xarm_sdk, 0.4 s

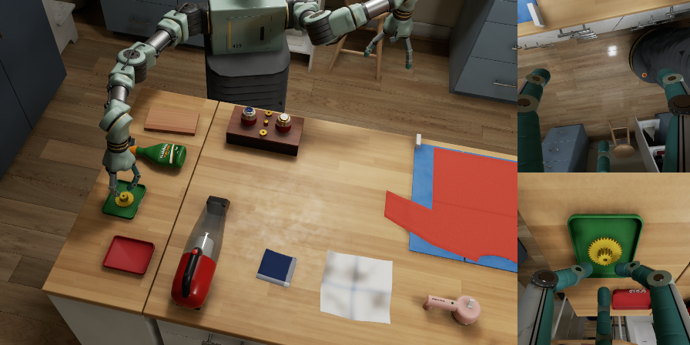R 687 -471 71, 26 -10 -96, 76 63 14, 34, tips 0 -25 147, 22 13 146, -22 13 146. L 350 451 243, 0 0 -100, 0 -100 0, 142, tips 0 82 147, 71 -41 147, -71 -41 147. Base. Camera 1672 -226 1439, -58 11 -80, 14 99 3
right.set_servo_cartesian([686.6, -471.1, 70.8, 171.6, 14.3, 127.4])
right.set_gripper_position(206)
right.move_thumb(0.0, -25.4, 146.7)
right.move_index(21.7, 12.6, 146.4)
right.move_middle(-21.7, 12.6, 146.4)
left.set_servo_cartesian([349.6, 451.1, 243.2, 180.0, 0.1, 0.0])
left.set_gripper_position(850)
left.move_thumb(0.0, 82.0, 146.6)
left.move_index(71.1, -41.0, 146.5)
left.move_middle(-71.1, -41.0, 146.5)
base.move(0.0, 0.0, 0.0)

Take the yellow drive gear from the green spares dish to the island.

right.set_servo_cartesian([688.5, -469.3, 53.9, 172.0, 13.6, 127.5])
right.set_gripper_position(208)
right.move_thumb(0.0, -25.5, 147.0)
right.move_index(22.1, 12.7, 146.5)
right.move_middle(-22.1, 12.7, 146.6)
left.set_servo_cartesian([349.6, 451.1, 243.3, 179.9, 0.0, 0.0])
